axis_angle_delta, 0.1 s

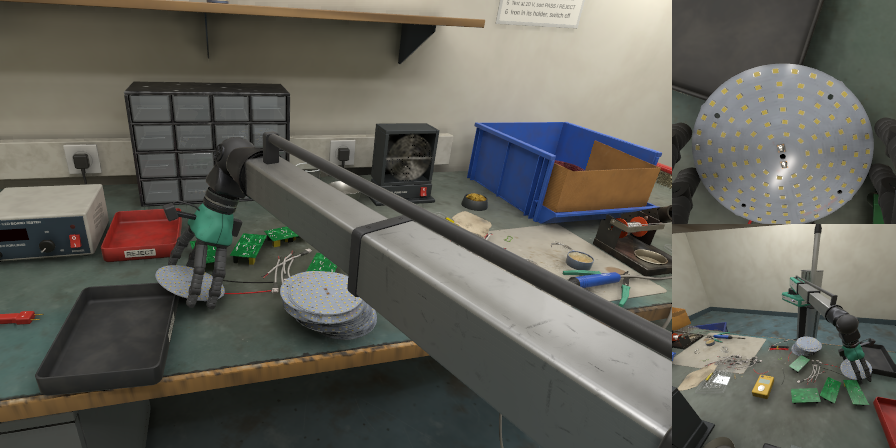R 393 969 31, -35 19 -92, 49 87 0, 126, tips 18 -73 147, 18 72 147, -18 72 147, -18 -72 147. Camera -85 409 496, 79 43 -43, 50 -86 5

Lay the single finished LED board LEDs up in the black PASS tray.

gripper: 12.0; thumb: 0.0 0.5 0.2; index: 0.0 -0.8 0.2; middle: 0.0 -0.8 0.2; ring: 0.0 0.8 0.2
